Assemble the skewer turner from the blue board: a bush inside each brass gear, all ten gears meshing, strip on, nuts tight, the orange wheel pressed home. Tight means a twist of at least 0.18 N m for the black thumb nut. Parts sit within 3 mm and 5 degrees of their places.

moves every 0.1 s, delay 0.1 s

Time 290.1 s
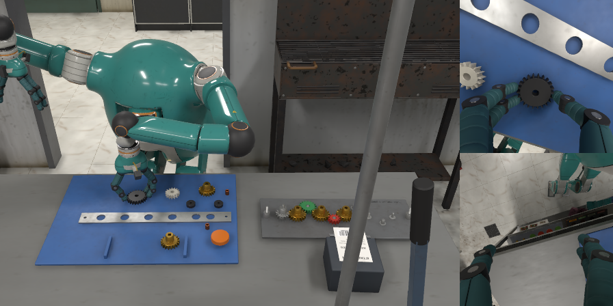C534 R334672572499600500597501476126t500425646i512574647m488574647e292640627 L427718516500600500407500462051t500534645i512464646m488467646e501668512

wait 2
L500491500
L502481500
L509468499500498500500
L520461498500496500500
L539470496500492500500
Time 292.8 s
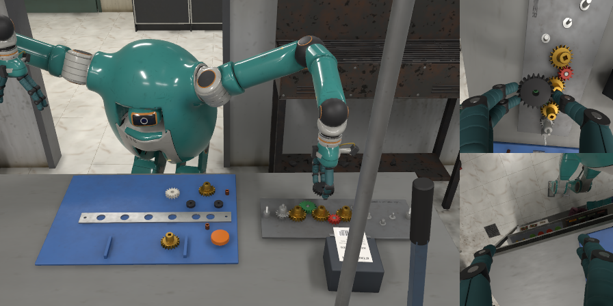C534 R334672572499600500597501476126t500425646i512574647m488574647e292640627 L567702504500600500512500401051t500534645i512464646m488467646e555636577

L549516496500494499500
L528520497500497499500
L509520498
L499512499
L498504500
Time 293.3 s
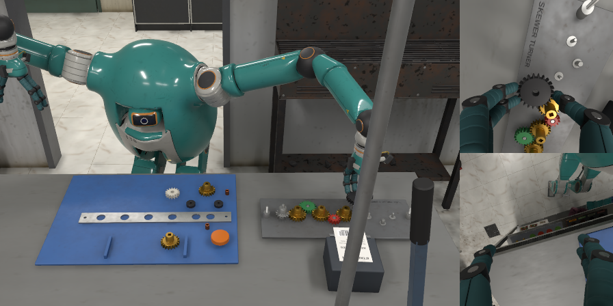C534 R334672572499600500597501476126t500425646i512574647m488574647e292640627 L584710503500600500520500402051t500534645i512464646m488467646e556640571

hold
hold
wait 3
L499501499
L498502498500502499500
L497504498500503498500
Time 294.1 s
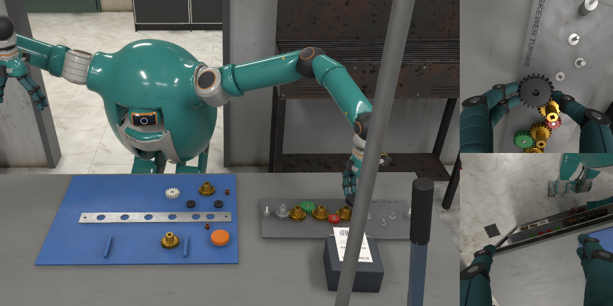C534 R334672572499600500597501476126t500425646i512574647m488574647e292640627 L584711503500600500520500402051t500534645i512464646m488467646e556640571

L498505499
L499505500
L500506501
L500506500
L500506500
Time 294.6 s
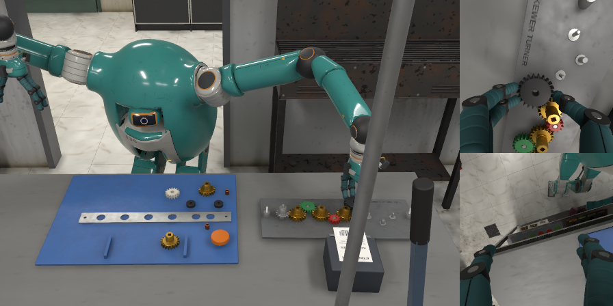C534 R334672572499600500597501476126t500425646i512574647m488574647e292640627 L583714503502600500518500402051t500534645i512464646m488467646e556640571

L500505500
L500505500
L500506500
L500505500
L500500500
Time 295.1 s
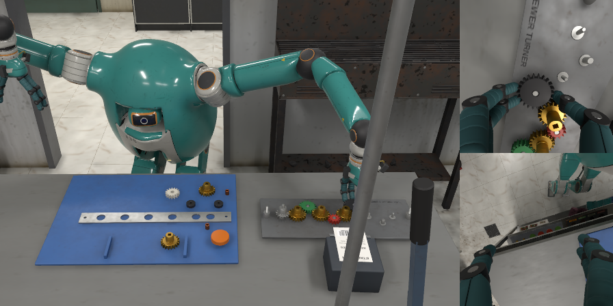C534 R334672572499600500597501476126t500425646i512574647m488574647e292640627 L583716503502600500518500402051t500534645i512464646m488468646e556640571

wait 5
Li500508499m500504500
Lt500496500i500504500m500502500
Lt500501500i500499500m500499500
Lt500502500i500498500m500498500
Lt500503500i500497500m500497500
Li500497500m500497500
Lt500502500i500498500
Li500501500
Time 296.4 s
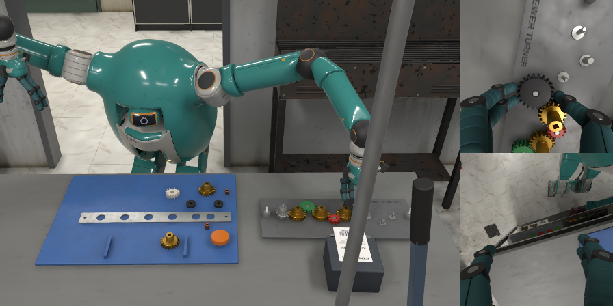C534 R334672572499600500597501476126t500425646i512574647m488574647e292640627 L583716502502600500518500402058t500538646i512460646m488464646e556640571

Lm500498500
L500495500m500498500
L500487500
L500482500t500501500
L500482500
L500487500
